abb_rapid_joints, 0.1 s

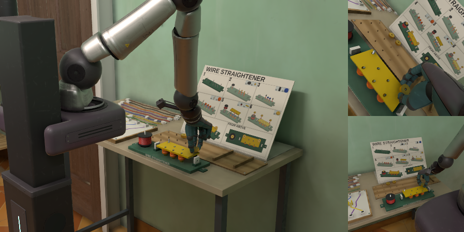R joints 47 54 28 122 155 17 151, 462 -60 53, 0 1 -100, 94 35 1, 18, tips 17 30 124, 24 62 125, 6 65 126, -10 43 56, -22 42 51. Torso joints 767. Base. Camera -634 -1068 632, 67 68 -30, 71 -70 0
MoveAbsJ [47.0,54.3,28.2,121.9,155.0,17.3,151.0], vmax, fine, tool0;
g_MoveTo 18.5;
Set_thumb [16.8,29.7,124.0];
Set_index [23.9,61.6,125.3];
Set_middle [6.5,64.9,126.3];
Set_ring [-10.5,42.9,55.8];
Set_little [-21.8,42.0,50.9];
Set_torso [767.1];
Set_base [0.0,0.0,0.0];

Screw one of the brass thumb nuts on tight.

MoveAbsJ [47.0,54.1,28.2,121.8,154.9,17.0,150.9], vmax, fine, tool0;
g_MoveTo 24.7;
Set_thumb [16.8,25.7,124.0];
Set_index [23.9,65.6,125.4];
Set_middle [6.4,69.0,126.2];
Set_ring [-10.7,43.2,55.6];
Set_little [-21.0,41.1,51.5];
Set_base [0.1,-0.1,0.0];
